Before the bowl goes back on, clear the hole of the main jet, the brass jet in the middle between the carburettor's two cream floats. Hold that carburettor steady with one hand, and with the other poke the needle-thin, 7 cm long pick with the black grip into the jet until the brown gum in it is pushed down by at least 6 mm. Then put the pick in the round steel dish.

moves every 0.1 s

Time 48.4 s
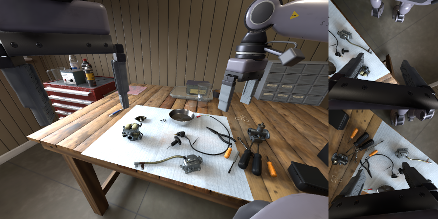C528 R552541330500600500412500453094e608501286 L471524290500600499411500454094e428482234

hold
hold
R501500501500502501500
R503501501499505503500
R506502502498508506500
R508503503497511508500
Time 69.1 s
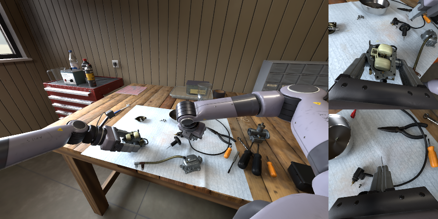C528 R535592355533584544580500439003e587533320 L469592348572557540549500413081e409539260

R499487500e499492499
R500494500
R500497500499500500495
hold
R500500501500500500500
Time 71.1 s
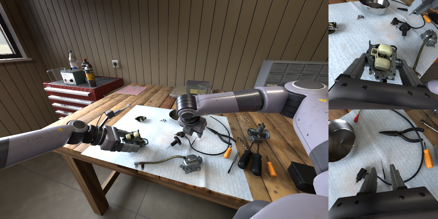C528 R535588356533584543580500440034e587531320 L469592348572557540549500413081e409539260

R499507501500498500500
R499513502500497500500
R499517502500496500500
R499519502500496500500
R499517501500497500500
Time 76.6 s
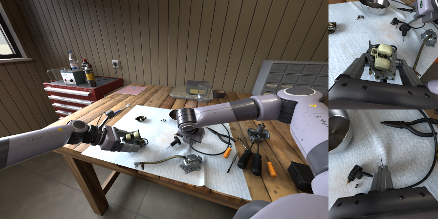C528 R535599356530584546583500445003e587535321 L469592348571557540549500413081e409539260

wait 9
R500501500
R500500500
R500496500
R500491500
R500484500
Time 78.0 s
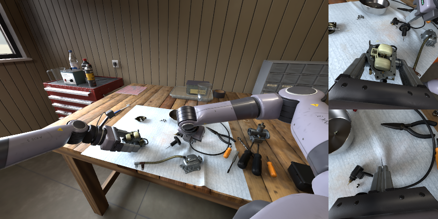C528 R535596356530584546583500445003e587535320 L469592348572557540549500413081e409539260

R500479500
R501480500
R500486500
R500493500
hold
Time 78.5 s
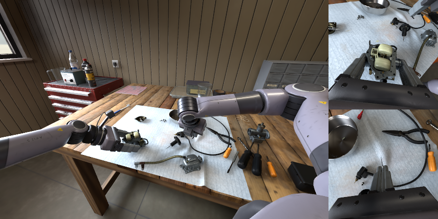C528 R535589356530584546583500445003e588532320 L469592348572557540549500413081e409539260

hold
hold
R498496500498501504500e502495498
R494490499495502509500
R489481499491503515500
R483476498487504521500
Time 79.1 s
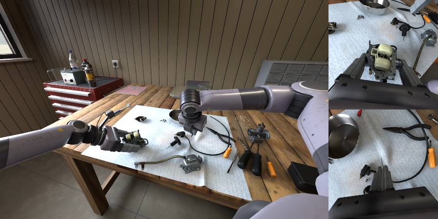C528 R532585356521590539582506443003e590531318 L469593348571557540549500413081e409539260

R476472498483506526500
R468474498481506528500
R460479498480507528500
R454484499478507528500
R451487499476507527500
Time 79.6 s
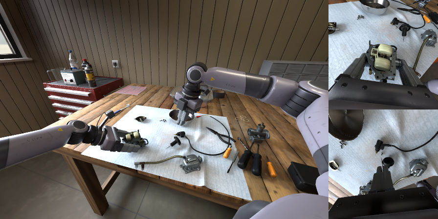C528 R517573355482598510569520430003e589531319 L469593348571557540549500413081e409539260

R451487499475506525500
R450487499474506524500
R451487499474505523500e473511511
R451488498474504522500
R452489496476504520500
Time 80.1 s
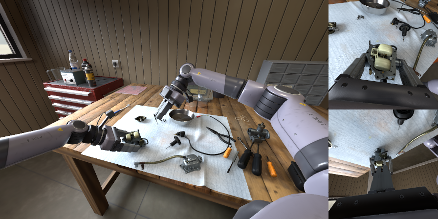C528 R492566355442577473553511416003e576536325 L469592348571557540549500413081e409539260

R454495492480503515500
R460502489487501510500
R467509487493500505500
R475513489
R485512492499501501500
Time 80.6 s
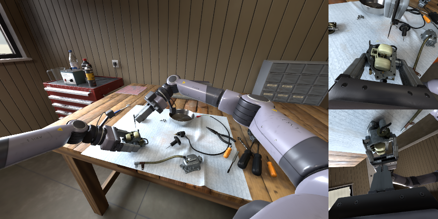C528 R470567350428555457550498413003e564543327 L469592348572557540549500413081e409538260

R493508496
R499504499
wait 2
R500500500
hold
R499501500
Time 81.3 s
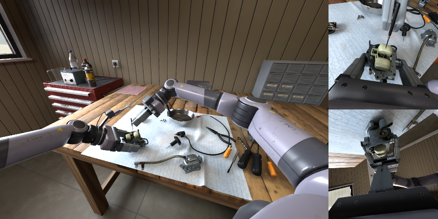C528 R468569349427554458549498413003e564544327 L469592348572557540549500413081e409539260

R498503501
R497505501
R498506501
R499505501
R500504501
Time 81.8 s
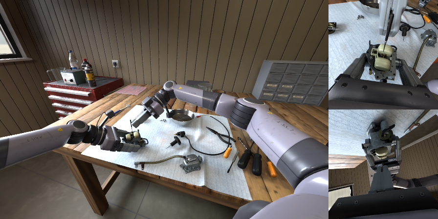C528 R467571350427554458549498413003e563545327 L469592348572557540549500413081e409538260

hold
hold
hold
R500501500
R500502500
R500504500
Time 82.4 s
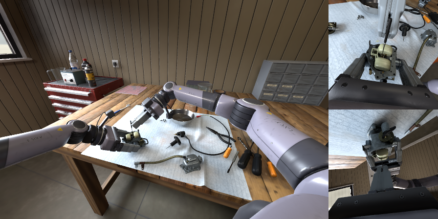C528 R467572350427554458549498413003e563546327 L469592348571557540549500413081e409538260

R500504500
R500504500
R500503500
hold
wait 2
R500502499
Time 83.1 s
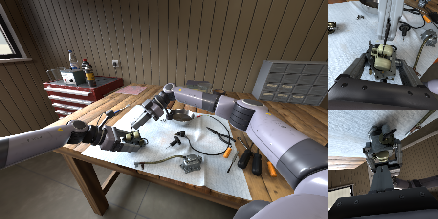C528 R467574350427554458549498413003e563547327 L469592348571557540549500413081e409539260

hold
R500504500
R500505501
R500505500
R500503500
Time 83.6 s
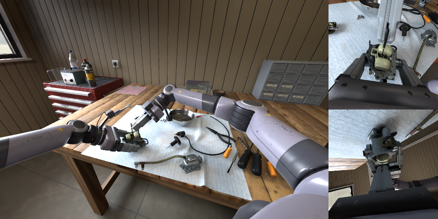C528 R467576350427554458549498413003e563547327 L469592348571557540549500413081e409538260

hold
hold
hold
R500497500
R500493500
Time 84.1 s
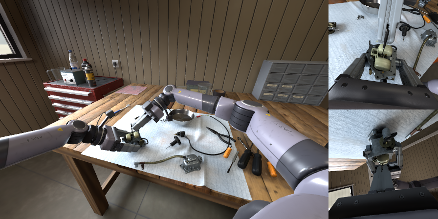C528 R467575350427554458549498413003e563547327 L469592348572557540549500413081e409538260

R500489500
R500488500 L500500500500500500513
R501488501
R504487502
R512485508502499498500
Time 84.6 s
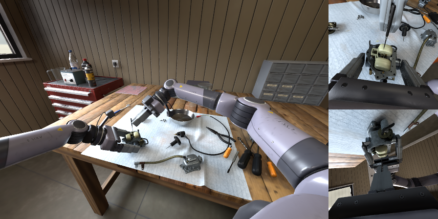C528 R468570350428554458549498413003e563545327 L469592348572557540549500413090e409538260

R522484515505499495500
R532491524510499489500
R539500530516499483500
R542507534520499477500
R543510536522498474500 L498499499
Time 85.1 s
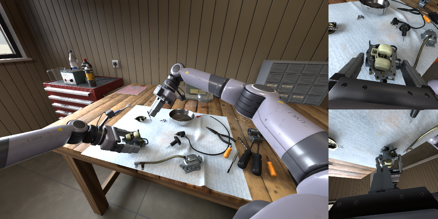C528 R487567364447581474552506415003e564535327 L469592348572557540549500413094e409539260

R543511536522497472500 L493495496
R544510536523497471500 L487490493
R545509536522496471500 L481484489
R545508537521496470500 L475479486
R544509537520496470500 L469475482
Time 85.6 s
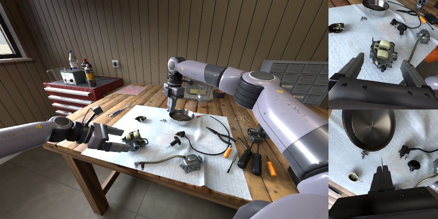C528 R510572383495600507561509421003e560526326 L459585343571557540549500413094e402534255

R541511535520496470500 L466472480
R540514533519496471500e491496500 L464470479
R535516529517497473500 L465471479
R525513522513497479500 L472478483e485485479
R516511514508498485500 L481484489e491490486
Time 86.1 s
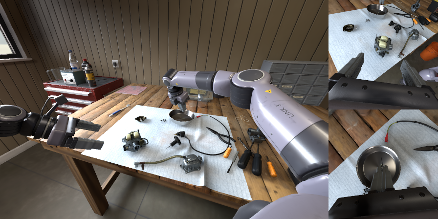C528 R527579398536587535568501426003e556526326 L443572333571557540549500413094e390525242

R508506507504499492500 L491493495e496495492
L496497498e499498498
hold
hold
R499506500
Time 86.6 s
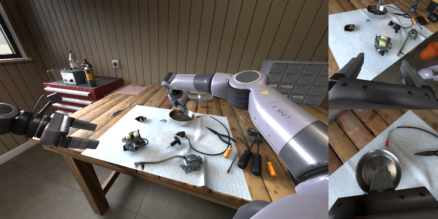C528 R528580399540584537568500427003e554526326 L441570332572557540549500413094e389523240

R500513501
R500522501
R500527501
R500527500
R500521500
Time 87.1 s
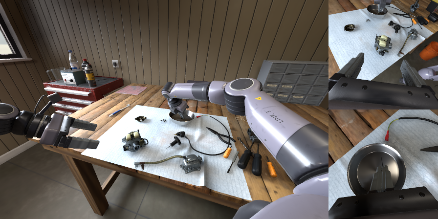C528 R528592399540584536568499427003e554531327 L441570332571557540549500413094e389523240

R500514500
R499507500501500500510
hold
hold
R501500500
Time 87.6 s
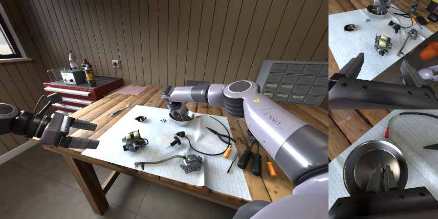C528 R528595399540584537568500427013e554533327 L441570332572557540549500413094e389523240

hold
hold
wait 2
R500494500
R500487500500500500515
R498476498499500501500
